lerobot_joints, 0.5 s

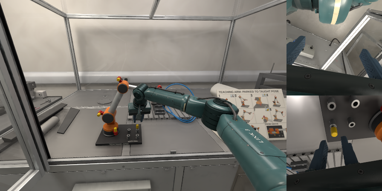R joints 94 34 -90 68 76 -77 47, 660 -254 118, 40 -7 -92, 21 98 2, 28. L joints 17 141 49 112 -15 113 -133, 152 209 418, 2 11 -99, 11 99 11, 110. Torso joints 343. Base. Head -24 19. Camera 114 -38 464, 86 -39 -32, -41 -91 0
{"right_j1.pos": 94.3, "right_j2.pos": 34.4, "right_j3.pos": -89.7, "right_j4.pos": 67.6, "right_j5.pos": 75.8, "right_j6.pos": -76.7, "right_j7.pos": 47.0, "right_grip.pos": 25, "left_j1.pos": 17.5, "left_j2.pos": 141.1, "left_j3.pos": 48.6, "left_j4.pos": 112.2, "left_j5.pos": -15.2, "left_j6.pos": 113.4, "left_j7.pos": -133.1, "left_grip.pos": 100, "t1.pos": 342.7, "forward.pos": 0.0, "left.pos": 0.0, "turn_left.pos": 0.0, "pan.pos": -24.4, "tilt.pos": 18.9}

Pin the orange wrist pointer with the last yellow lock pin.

{"right_j1.pos": 90.6, "right_j2.pos": 29.5, "right_j3.pos": -91.7, "right_j4.pos": 57.0, "right_j5.pos": 77.9, "right_j6.pos": -72.5, "right_j7.pos": 40.8, "right_grip.pos": 25, "left_j1.pos": 17.5, "left_j2.pos": 141.2, "left_j3.pos": 48.6, "left_j4.pos": 112.1, "left_j5.pos": -15.2, "left_j6.pos": 113.4, "left_j7.pos": -133.1, "left_grip.pos": 100, "t1.pos": 342.2, "forward.pos": 0.0, "left.pos": 0.0, "turn_left.pos": 0.0, "pan.pos": -24.4, "tilt.pos": 18.9}
